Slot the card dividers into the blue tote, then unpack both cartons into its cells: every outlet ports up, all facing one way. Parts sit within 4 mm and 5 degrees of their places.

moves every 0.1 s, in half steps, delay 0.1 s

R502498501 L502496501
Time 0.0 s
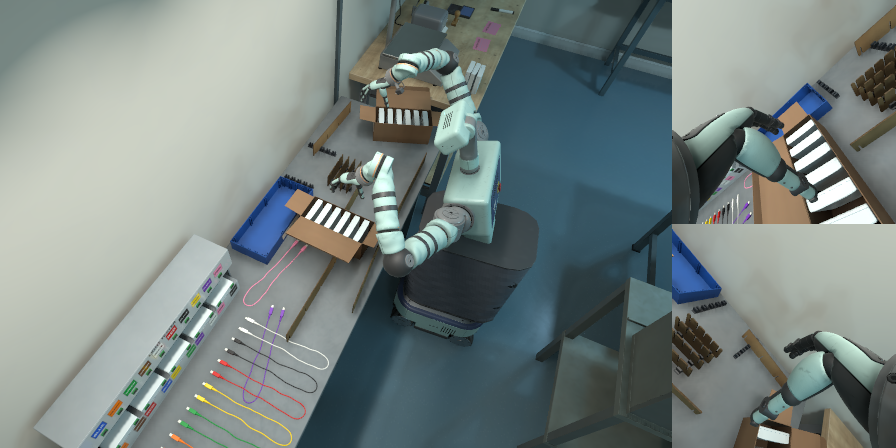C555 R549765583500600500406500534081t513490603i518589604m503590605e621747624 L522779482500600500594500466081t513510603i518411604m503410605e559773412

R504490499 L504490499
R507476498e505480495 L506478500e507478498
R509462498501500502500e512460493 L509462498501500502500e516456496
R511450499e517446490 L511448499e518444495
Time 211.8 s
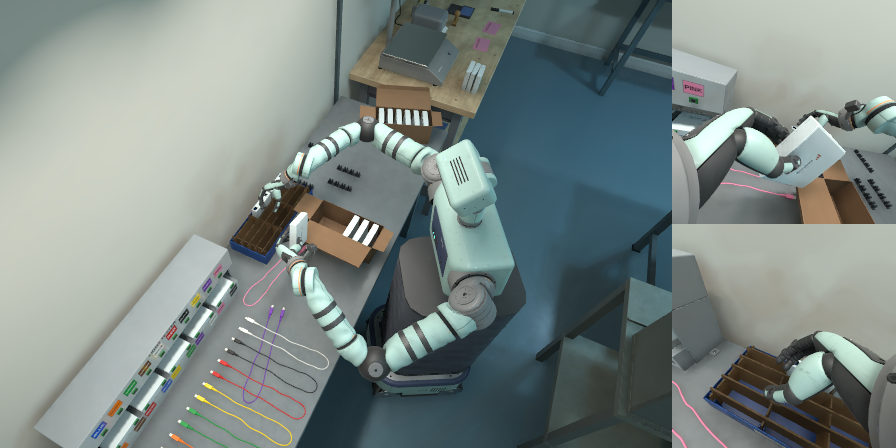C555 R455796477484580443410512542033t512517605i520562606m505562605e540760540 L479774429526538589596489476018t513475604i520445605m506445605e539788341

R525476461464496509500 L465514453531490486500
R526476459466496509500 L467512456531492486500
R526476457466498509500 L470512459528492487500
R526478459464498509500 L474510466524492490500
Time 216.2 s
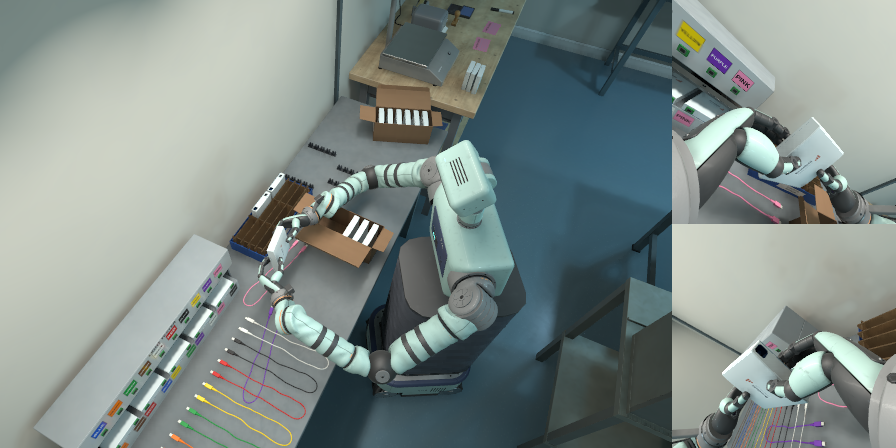C555 R471780435477489403404520520018t513524604i520554606m506555605e548806525 L466778415520501598596482481018t512476604i520445605m505445604e545801343

Ri498490497 Lt500501500i500498500m500498500
Lt500502500i500497500m500498500
Lt500503500i500496500m500497500
hold
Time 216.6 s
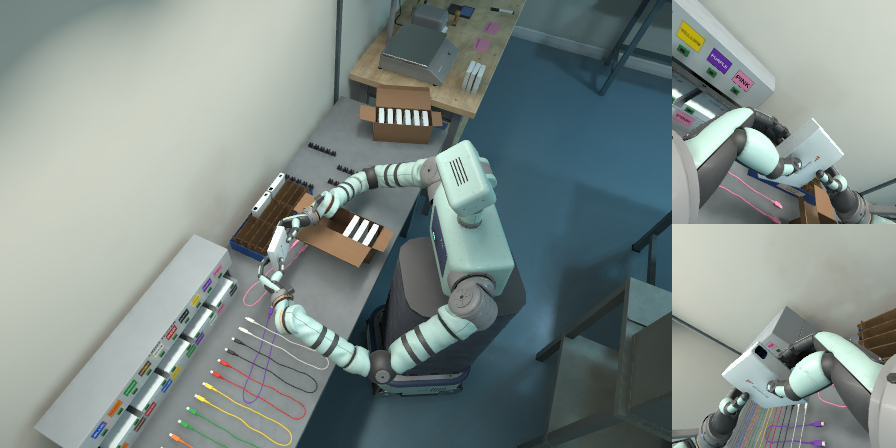C555 R471780435477489403404520520018t512524605i520554606m505555605e548806525 L466778415520501598596482481022t512478604i520443605m505443605e545801343

Rt503516495 Lt501503500m500498500
Lm500498500
Li500499500
R504498507 L502496492
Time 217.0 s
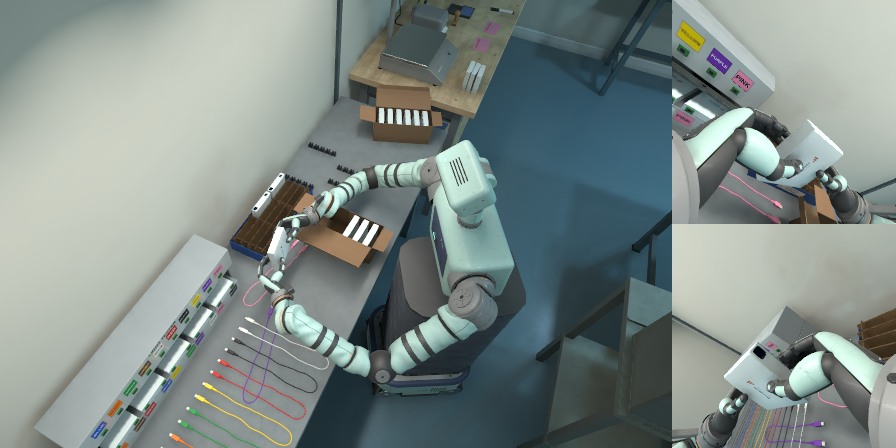C555 R471780435477489403404520520018t512524605i520554606m505555605e548806525 L466778415520501598596482481028t512481604i520440605m505441605e545801343

R509498521 L499496481t500499500
R508496538507500498500 L499496475498502501500t500497500i500501500m501500500
R503490549516498494500e498432562 L503494474495502503500t500492499i500503500m500502500
R502484554525498492500e492398573 L511490489490502506500t500498500i500501500m501500500
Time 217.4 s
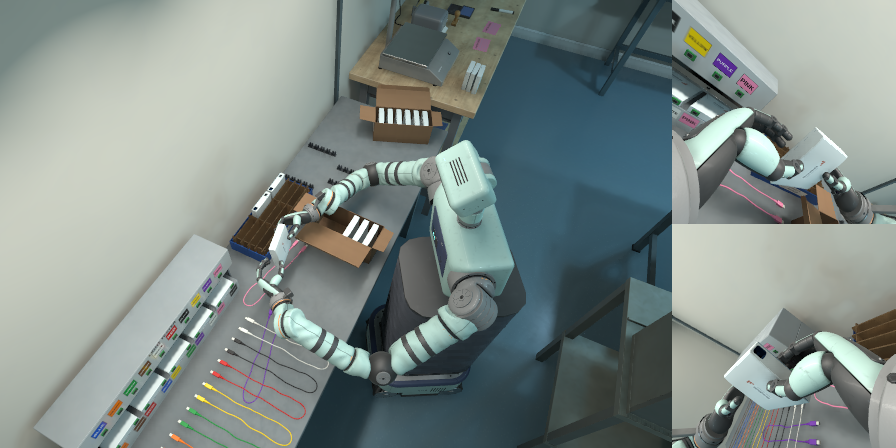C555 R472780439477491403404521521018t512524605i520554606m505555605e549804530 L466778411520501598596482480029t513481604i520440605m505440605e546800342

R499478562532498490500e494378573 L522488510485504508500t500502500
R498478566536496489500e501372563 L535486530478506511500
R498478566536496489500e509374550 L544482543472506513500
R498478566536498489500 L549478547469508514500
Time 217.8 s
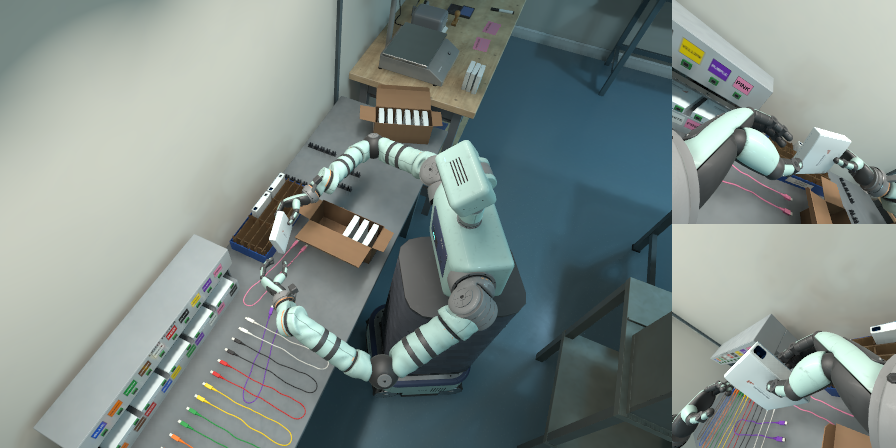C555 R471778450479511403405522523018t512524605i520554606m505555605e549780545 L469777412522511597597484480026t513479604i520441605m506440605e546798339

R498482568537498487500 L551480547469510514500
R498484566537498487500 L551480549469510516500
R499488564536498489500 L551484549469508516500
R498490562536498489500 L551486549469508514500
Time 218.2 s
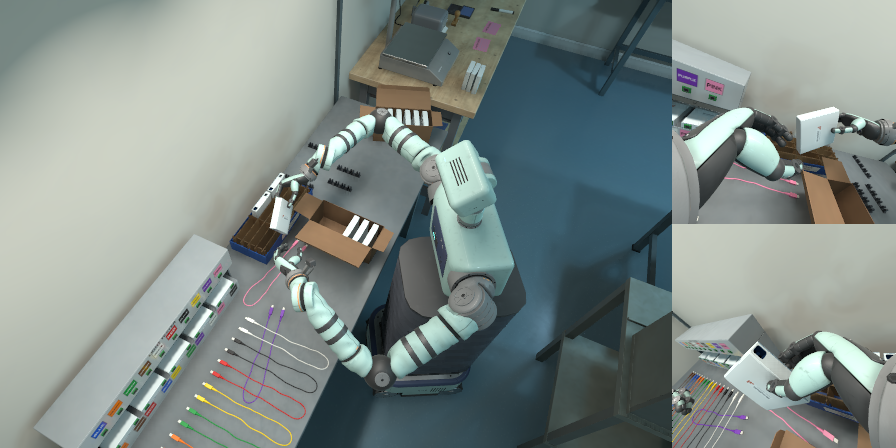C555 R470775466482539409407523528018t512524605i520554606m505555605e553758551 L479774422525535590597490477028t513481604i520441605m506440605e543790337

R498492562537496487500 L549488549469510514500
R498492562537496487500 L550490551469510516500
R498492562536498489500 L550492551467508516500e473458530
R498496560536498489500 L551492549467508514500
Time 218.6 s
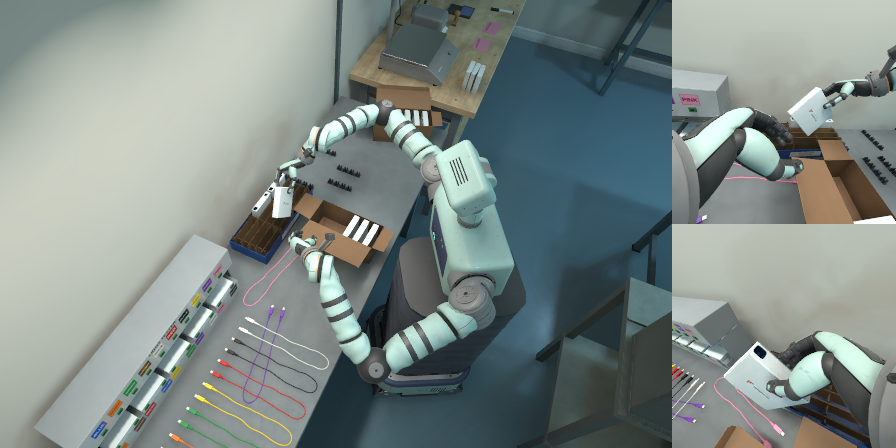C555 R469775482490566425408522532018t512524605i520554606m505555605e555751552 L491773435525561575596496472028t513481604i520441605m506440605e537781339

R498500560537498487500 L553492550469508514500
R498506560536498489500 L553498550469510514500
R498512560536498489500 L551504549469510516500
R498516560536498489500 L553514550469508516500
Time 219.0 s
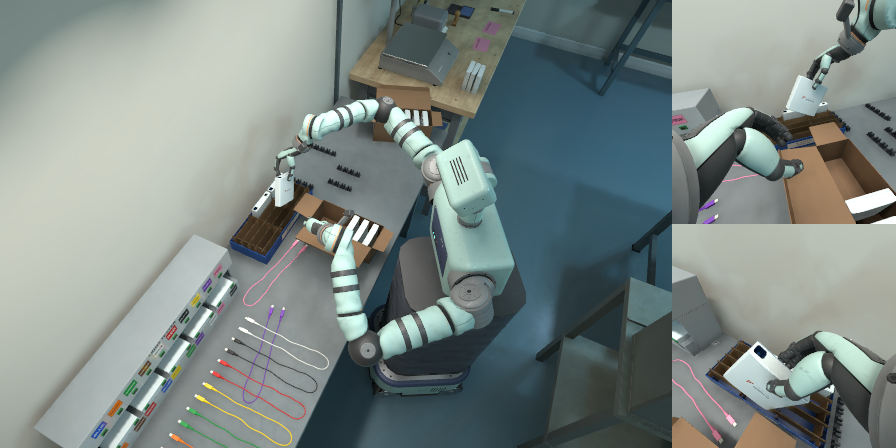C555 R468776495496582443409521536018t512524605i520554606m505555605e554747551 L500773444521578559595498468028t513481604i520441605m506440605e531770347

R496520559538498490500 L551528549469508514500
R497518557536498489500 L551546549469508514500
R498518551532498490500 L551562549469508514500
R500514539525498492500 L551572549469508514500e493502577
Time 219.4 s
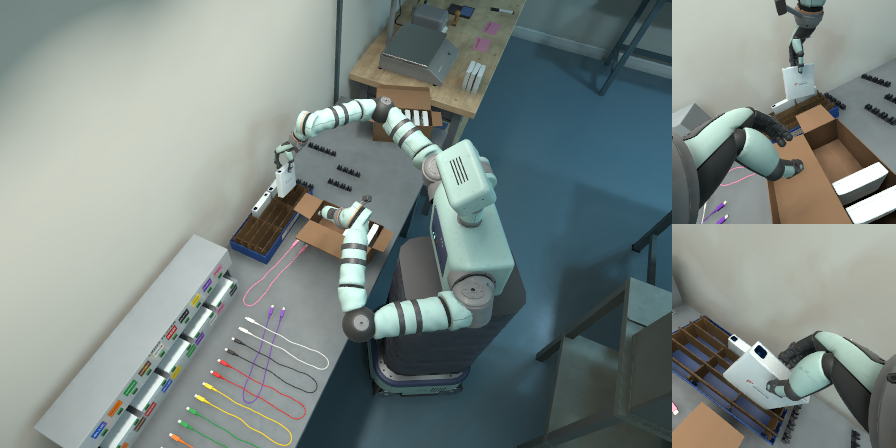C555 R467781511505595470410518540018t513524605i520554606m505555605e552746550 L512780456514593534592501461028t513481604i520441605m506440605e527761360

R499508525516500496500 L549574549469508514500e498508582
R501502513509500498500 L546570544473508513500
L543564539476508512500
R503496497502500501500 L536548529481506509500
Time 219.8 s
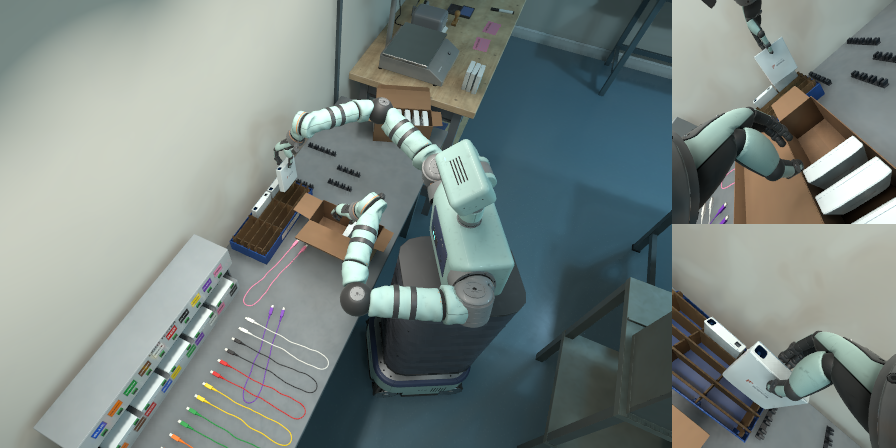C555 R467785518510598483410516542018t513524605i520554606m505555605e551747549 L521797467505599511590501456028t513481604i520441605m506440605e527762378

L524530519488504507500
L512516510
L506504502498500501500
hold
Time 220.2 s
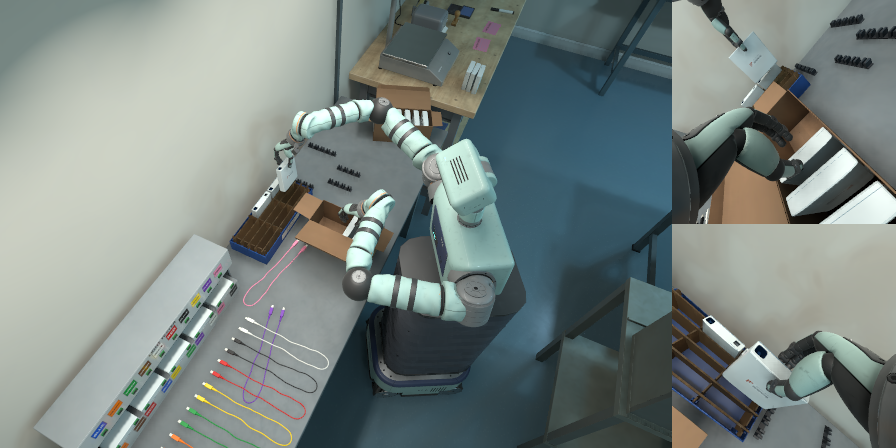C555 R467785518509598484410515542018t513524605i520554606m505555605e551747549 L526806471500600500588500453028t513481604i520441605m506440605e528762387

hold
Rt504516495m500493497 L502498499
R502502499498502499500 L504506499
R503510497498506499500 L504514499
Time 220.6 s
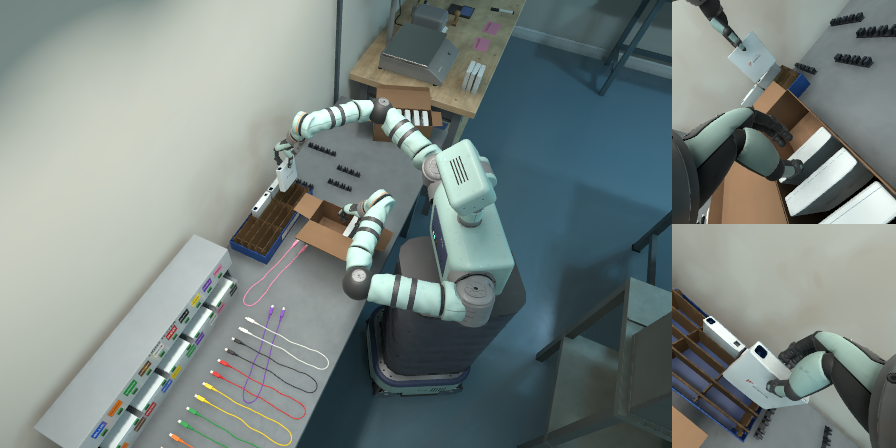C555 R467785518509598484410515542018t513524605i520554606m505555605e551747549 L526806471500600500588500453028t513481604i520441605m506440605e528762388

R503518497 L503520497
R504524495 L503522497
R504528493 L502518499501500498500
R506528493t501516495 L500514500499500498500t500498500i500502500m500502500
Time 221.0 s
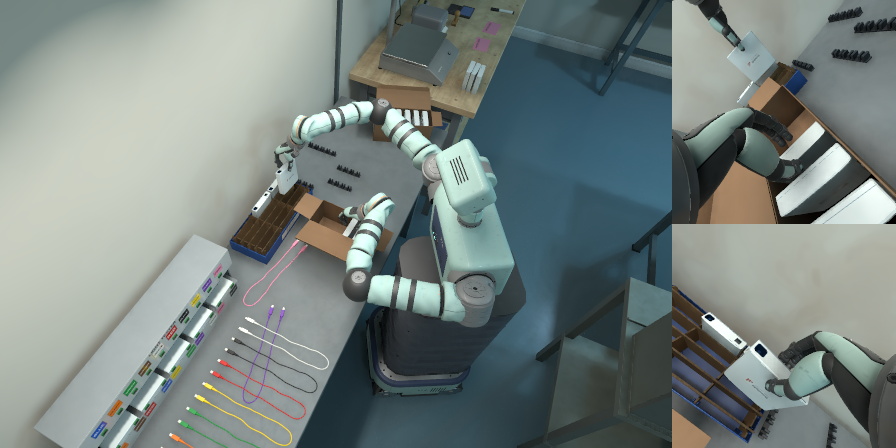C555 R467789518509598483412516544018t514524605i520554606m505554605e551748549 L527811471500600500588500453028t513481604i520441605m506440605e528765388

R506524493 L500512500497500497500t500496500i500504500m500504500
R504520495 L500510500499500498500
R499516502 L501506498499500498500t500496500i500504500m500504500
R496514507 L501500498t500496500i500504500m500504500
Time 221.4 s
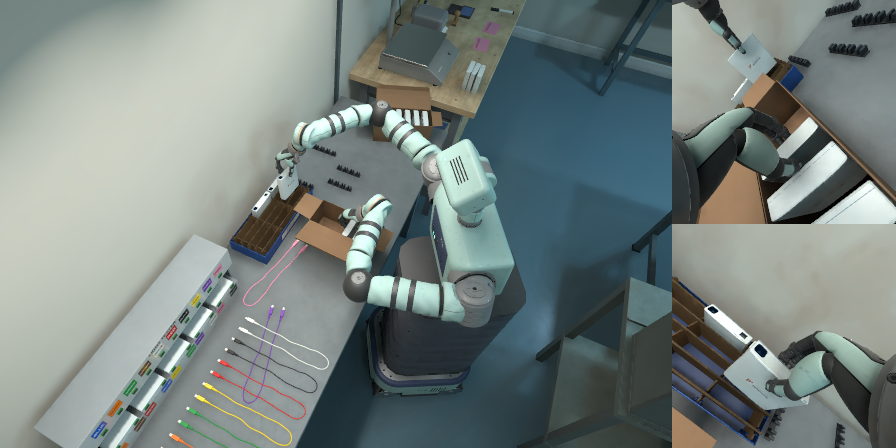C555 R467795517509598483412516544018t514524605i520554606m505554605e551750549 L526814472502600498588498453024t513479604i520443605m506442605e529767388

R503510503502500507500 Lt500501500i500499500m500504500
R514508495507502512500 Lt500499500i500501500m499500500
R516508486513502512500 Lt500492498i499503499m499502499
R512512480519500507500 Lt501485496i499506498m499504498
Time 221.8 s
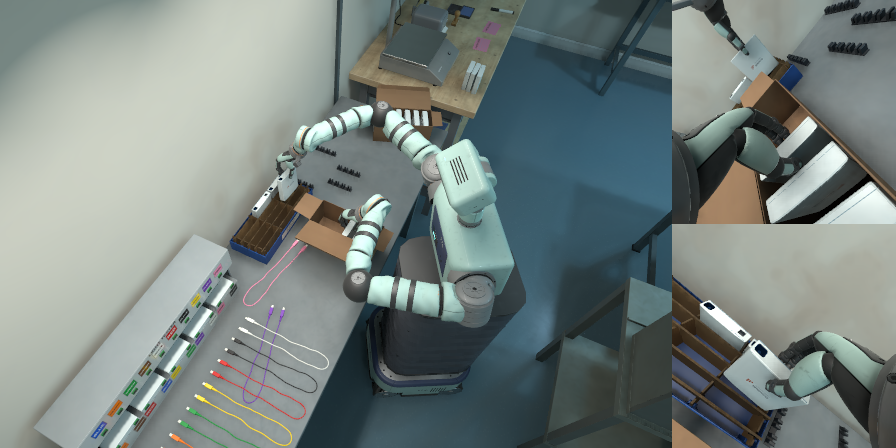C555 R467798518505599485411511545017t514524605i520554606m505554605e552751551 L526814472503600498588497453021t513479605i520445605m506445605e529767388

R504506485513500504500 Lt501485496i499507498m500506498
R502500492 Li499508498m500507498
hold
R505494497
